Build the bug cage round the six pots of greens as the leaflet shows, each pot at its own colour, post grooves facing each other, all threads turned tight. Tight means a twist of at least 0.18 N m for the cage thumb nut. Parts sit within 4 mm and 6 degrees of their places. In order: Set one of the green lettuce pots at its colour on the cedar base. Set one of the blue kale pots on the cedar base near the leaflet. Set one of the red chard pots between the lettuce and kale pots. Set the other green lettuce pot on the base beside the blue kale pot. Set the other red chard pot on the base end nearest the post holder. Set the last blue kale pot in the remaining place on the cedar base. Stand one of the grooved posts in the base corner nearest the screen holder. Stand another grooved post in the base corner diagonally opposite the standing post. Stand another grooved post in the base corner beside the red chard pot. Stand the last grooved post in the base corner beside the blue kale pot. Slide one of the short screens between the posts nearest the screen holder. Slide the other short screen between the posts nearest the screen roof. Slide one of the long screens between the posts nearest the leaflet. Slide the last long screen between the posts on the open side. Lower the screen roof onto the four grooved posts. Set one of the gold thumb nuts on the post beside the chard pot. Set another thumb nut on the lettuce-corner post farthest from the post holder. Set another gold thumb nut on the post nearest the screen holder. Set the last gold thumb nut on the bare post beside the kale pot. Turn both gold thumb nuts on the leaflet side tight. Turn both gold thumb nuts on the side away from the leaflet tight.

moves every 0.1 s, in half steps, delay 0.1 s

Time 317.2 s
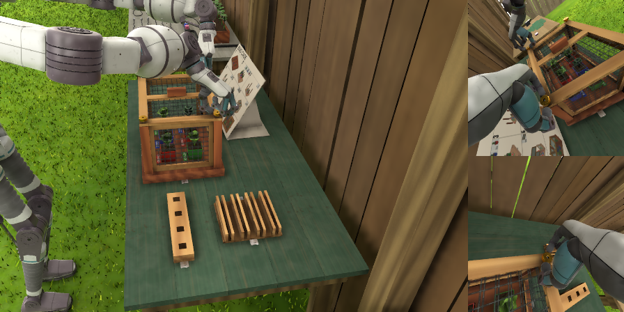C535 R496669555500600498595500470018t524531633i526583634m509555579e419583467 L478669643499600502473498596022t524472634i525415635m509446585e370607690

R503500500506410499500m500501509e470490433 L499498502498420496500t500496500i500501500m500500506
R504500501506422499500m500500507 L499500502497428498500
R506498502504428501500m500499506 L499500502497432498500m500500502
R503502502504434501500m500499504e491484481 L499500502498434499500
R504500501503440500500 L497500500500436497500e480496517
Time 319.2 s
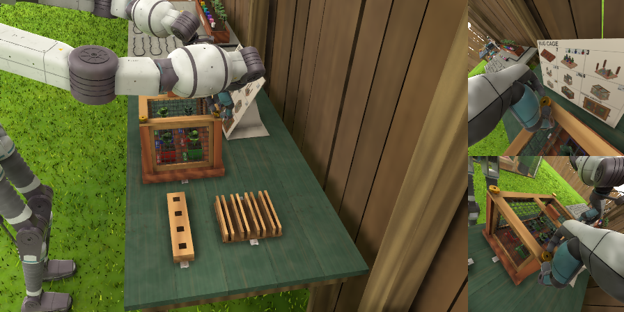C535 R497669557500600502434499575015t524533633i526582635m509554593e421602484 L476669643501600499478499402014t524467634i526418635m509446593e374612683

Ri501495500 Lt500502500i501505500
R500498500t500498500i500499499 L498500499502498501500t500501499i500501499
R500502500497500500500t501500499i501497498m500500498 Lt500498498i500502498m500500498
Rt501504498i501496497m500499496 Lt500494498i500503498m500501496
Rt501506498i501495498 Lt501494498i501505498
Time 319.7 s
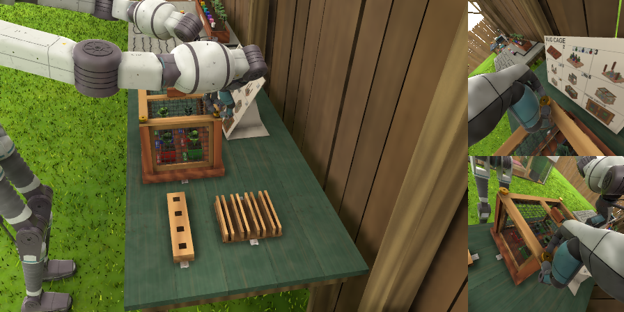C535 R496669557500600501429500570012t524534633i526578635m509554592e422601490 L476670643500600500486500401012t524466633i526421634m509446591e377614679

R500500500m500500496 L500500500t501493498i501506498m500500496
Rt501506498i501494498m500500496 Li501506498m500500496
Rm500500496 Lm500500496
Ri501493498m500500496 L501500498i501506498m500500496
Rt500506498m500500496 Lt500494498m500500496
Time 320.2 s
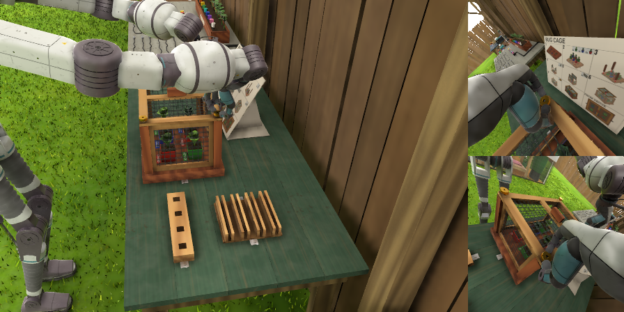C535 R496669557500600500429500570009t525536632i527578635m509554585e422601490 L476670643500600500486500401010t525464633i526422635m509446585e377614679

hold
Rm500500497 Lm500499497
hold
Rm500501498
R500500500500506500500 L500500500500506500500t501494498m500499498
R500500500500520500500m500502498 L500498500500520500500
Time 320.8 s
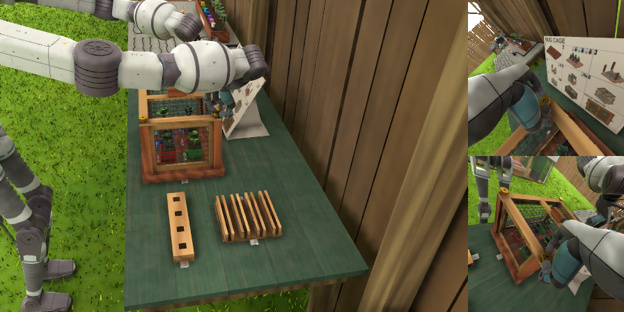C535 R496669557500600500429500571009t524536633i526577635m509554580e422601490 L476670643500600500485500401010t524464633i526422635m509445580e377614679

R501500498500538500500 L499498502500538500500e478484536
R501500496500558500500 L500500503500558500500
R501498496500574500500e472506395 L500500503498578499500
R501498496500586500500 L500498503498594499500
R501498496502588501500 L502498504498600499500e436474574
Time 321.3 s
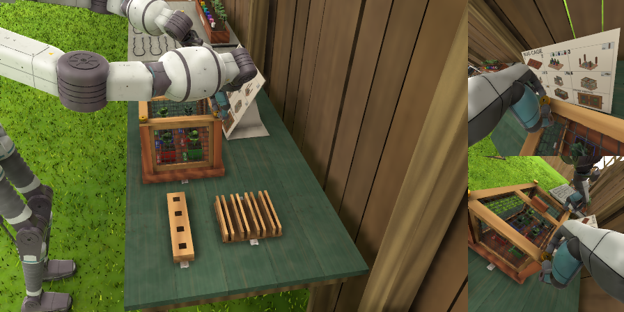C535 R497670557500600498471502596010t524536633i527577635m509556578e418602474 L477670643499600501438500421011t525464633i526422635m509444578e370610690

R500498497503582500500e465480410 L503498502498596499500
R500500497503576500500e472462427 L503498502498588499500
R500500497503570500500 L503498502496576499500
R498500499501562498500 L503498502496566499500
R498500499501558498500 L502498501496560499500
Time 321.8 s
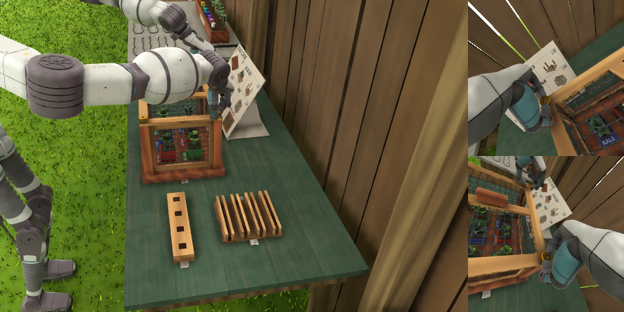C535 R497669556499600499542501591010t523536633i527577635m509556578e411596453 L477670643499600501400499490011t525464633i526422635m509444578e356604704

R498500499501556498500e496456482 L503498500497556500500
R498502499500554500500 L503498500498554499500e498476509
R497502498500554500500 L504498501498554499500
R497502498498556499500 L504500501497556500500
R497502498497558500500 L503498500497560500500
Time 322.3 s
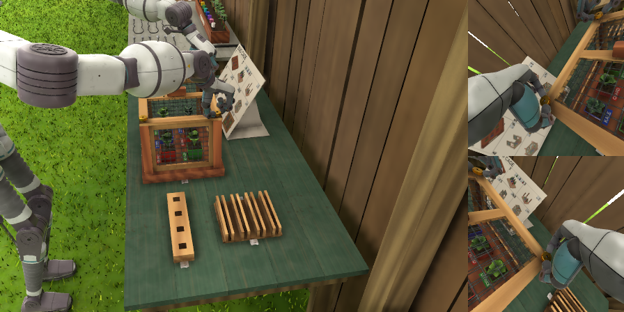C535 R496669555499600500581500558010t523536633i527577635m509556578e410587449 L478670643500600501409499542011t525464633i526422635m509444578e354600706

R498502499497562500500 L503498500497562500500
R498502499498566499500e513506527 L503498500499564502500
R497504500497574500500 L502498497499568502500
R497504500496588502500e529510561 L502498497499578502500
R496504502496600502500 L501502496499586502500t500493498i501508498
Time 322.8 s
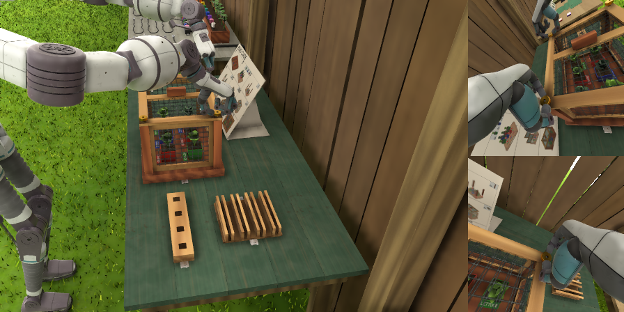C535 R496669555499600501600501498010t523536633i527577635m509556578e413589454 L478670643500600501450500586011t525464633i526422635m509444578e360604700

R496504502494604501500e537518594 L501500496500592500500
R496504502494600501500 L501500496502590501500
R495504504493590502500e526520596 L501500496503584502500
R496504502495574504500t501503499i500497499 L501500496502574504500t500496499i501504498
R498502503496556502500t500501500i500499500 L501500496502556504500t500499500i500501500
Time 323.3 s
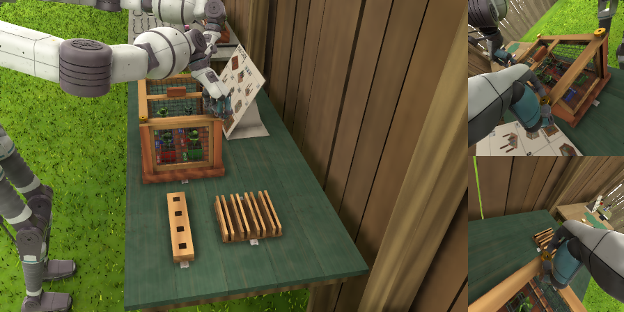C535 R495669555500600501561501421010t523536632i527577635m509556578e421594475 L478670642502600499528500596010t525464633i526422636m509444578e379605680

R496504502496528502500t500499500i500501500 L498500496503528502500t500501500i500499500
R499500502496494502500 L498496499503494502500
R500500500499464502500t500498500i500501500e495484469 L499496504503464502500t500501500i500499500
R501498498500440500500 L499498504502440501500t500501499
R501498498500420500500t500495501i500504499 L500498503500422500500t500505499i499496499e431514588
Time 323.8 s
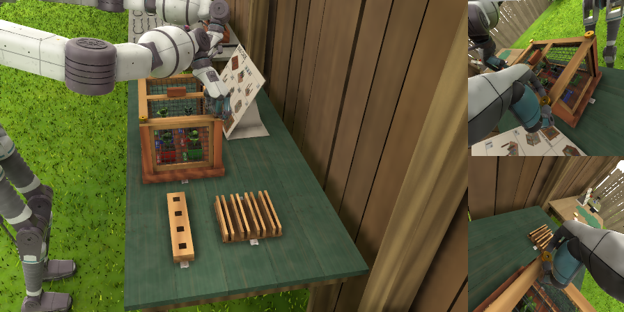C535 R495669556500600500561500421013t523535633i526580635m509556578e422595480 L478669642500600501529499596013t525466634i526420636m509444578e383604675

R502498497503406500500t500495501e473476408 L500498503498412499500t499505500i499494499m500501506
R502496497503398500500t500497500i499504500m500500502 L498498503498410499500t499503500m500500507
R502498497503398500500t500501500m500499507e465484410 L496500502497412498500t500499500i500498500m500500507
R503500500503404500500t501502500m500498509 L499500502497416498500t500498500m500500507
R504498501506416499500m500498509e471488442 L499500502497424498500i500501500m500500507e447480553
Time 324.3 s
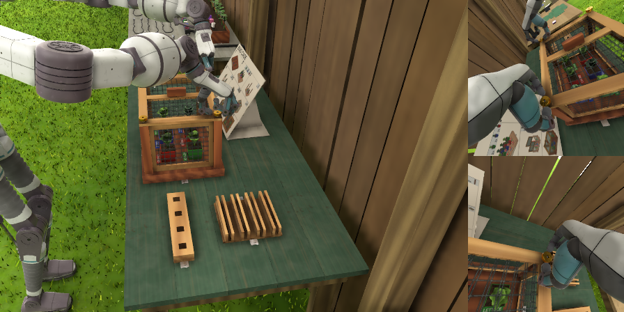C535 R496669555500600498600500496019t523531633i525584635m509555583e415590459 L478669643499600501451498587020t524470633i525415635m509445586e364606696

R504498501506424499500m500500507 L499498502498430496500m500501505
R504498501504432501500 L498498503500434497500m500500503e467486528
R503502500503438500500m500501503e493480485 L497502500498436499500
R503498502503440500500 L497504500498438499500m500500501
R506496502503444500500 L499500502501444498500
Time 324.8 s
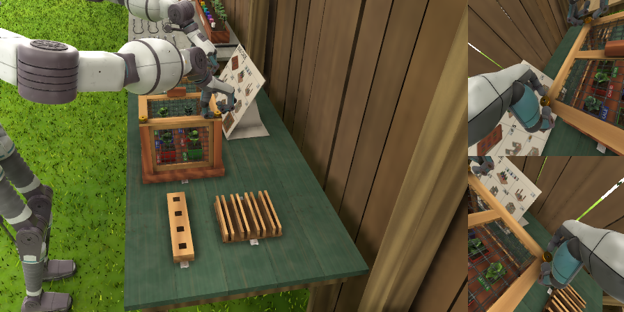C535 R496669555500600498581501559018t524532633i525584635m509555592e411586450 L478669643499600500409499541018t524468633i525415635m509445593e355602706

R503498502504446501500e500510503 L498500499501448498500
R503500502503446500500 L498500499500446500500
R503498502503444500500e504542515 L498500499500444500500
R502498504502442501500e503568522 L498502499501444498500
R502500501502436501500e507582538 L498502499502432501500
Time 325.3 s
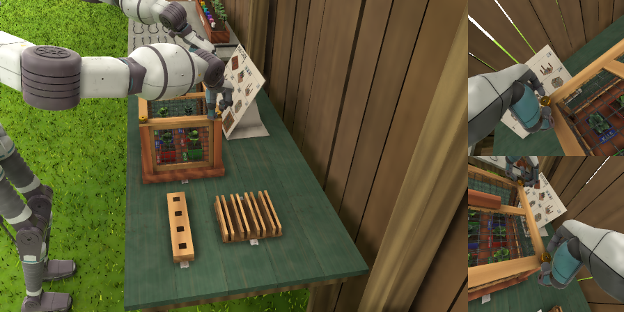C535 R497669556501600500541500591018t524532633i525584635m509555593e411590451 L477669643500600499401500490018t524468633i525415635m509446593e355603705

R502502501500428500500 L497502500502418501500
R502500504500420500500 L498498496502406501500
R501500506500414500500 L498500496502398501500e566520430
R498504506500412500500 L498504496503402502500
R498500506500416500500 L498502496503412502500
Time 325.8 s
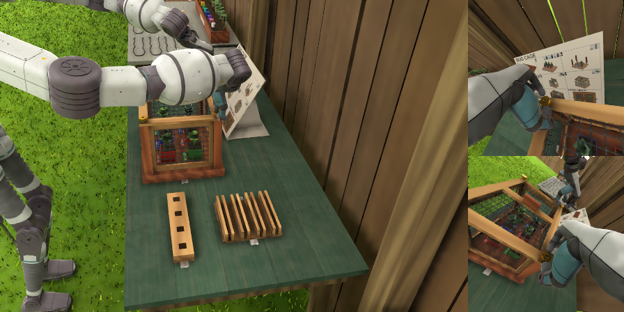C535 R497669556501600501470499595018t524532633i525584635m509555593e416603467 L477669643501600498440499420018t524468633i525415635m509446593e366609694

R499500504497432500500t500504500i500497501 L495504496502430504500t500496500i501504500e550516435
R498502503496450499500t500505500i500496501 L497504498502450504500t500495500i501505500
R496502502497470500500i501495500 L497502498503470502500i501505500
R497500500496488502500i501494500 Lt500502500i500505500
Rt500497500i500499500 Lt500502500i500501500
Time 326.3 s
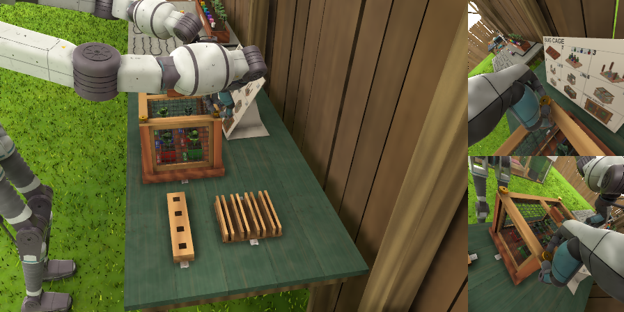C535 R496670557500600502429499570011t524536634i526580636m509555593e422603489 L476670643501600499485500401012t524465633i526420635m509446593e376613680

Rt500500499i500498499m500500499 L500502500500500503500t500499499i500502499m500500498
Rt501504497i501496497m500499496 Lt501495498i501504498m500501496
Rt501506498i501494497 Lt501494498i501505497
Rm500500496 Lm500500496
R501498498500510500500t500506499i501493498m500500496 L500498500500510500500t500494499i501507498m500500496
